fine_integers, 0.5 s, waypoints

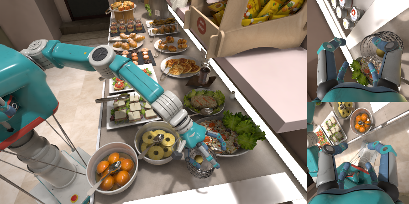R 450 0 399, 6 38 -92, -50 -79 -35, 64, tips 0 -39 123, 38 0 123, 0 38 123, -38 0 123. L 804 306 135, 73 3 -68, -46 -72 -52, 82, tips 0 50 123, 44 0 124, 0 -45 123, -50 0 123. Camera 813 23 619, -43 56 -70, 83 56 -5
45039,-40,39875,-26512,7348,614,6378,0,-3880,12341,3849,0,12285,0,3838,12299,-3841,0,12314,80399,30582,13486,-24404,9583,-10401,8158,0,5029,12303,4416,0,12359,0,-4469,12328,-5030,0,12289

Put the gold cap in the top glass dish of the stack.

45037,-38,39901,-26511,7348,609,6431,0,-3877,12346,3897,0,12270,0,3874,12304,-3834,0,12321,73934,30351,19037,-24396,9584,-10410,8429,0,4873,12330,4828,0,12333,0,-4919,12297,-5014,0,12307
